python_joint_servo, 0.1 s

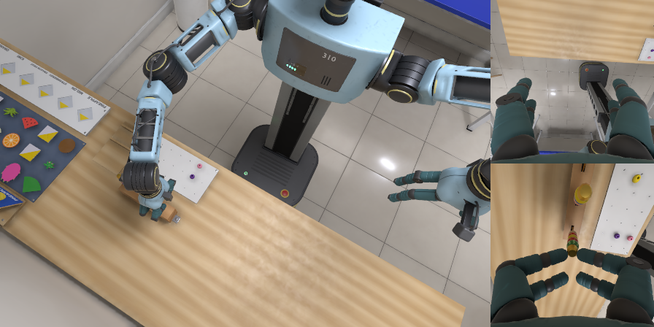R joints 70 27 -63 61 66 -96 -159, 595 -215 171, -1 0 -100, -99 -14 0, 10, tips 19 -13 109, 19 13 109, -19 13 109, -19 -13 109. L joints 165 53 -137 89 128 -110 116, 404 342 518, 0 0 -100, 0 -100 0, 112, tips 19 66 131, 19 -66 131, -19 -66 131, -19 66 131. Torso joints 770. Base. Camera 716 68 1078, -36 -12 -93, -47 88 6
right.servo_j([1.215, 0.473, -1.099, 1.068, 1.152, -1.671, -2.783])
right.gripper.move(0.010)
right.move_thumb(0.019, -0.013, 0.109)
right.move_index(0.019, 0.013, 0.109)
right.move_middle(-0.019, 0.013, 0.109)
right.move_ring(-0.019, -0.013, 0.109)
left.servo_j([2.872, 0.919, -2.385, 1.559, 2.236, -1.916, 2.020])
left.gripper.move(0.112)
left.move_thumb(0.019, 0.066, 0.131)
left.move_index(0.019, -0.066, 0.131)
left.move_middle(-0.019, -0.066, 0.131)
left.move_ring(-0.019, 0.066, 0.131)
torso.move(0.770)
base.move(0.000, 0.000, 0.000)

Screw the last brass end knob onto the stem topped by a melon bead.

right.servo_j([1.215, 0.469, -1.094, 1.063, 1.147, -1.669, -2.733])
right.gripper.move(0.001)
right.move_thumb(0.019, -0.008, 0.109)
right.move_index(0.019, 0.008, 0.109)
right.move_middle(-0.019, 0.008, 0.109)
right.move_ring(-0.019, -0.008, 0.109)
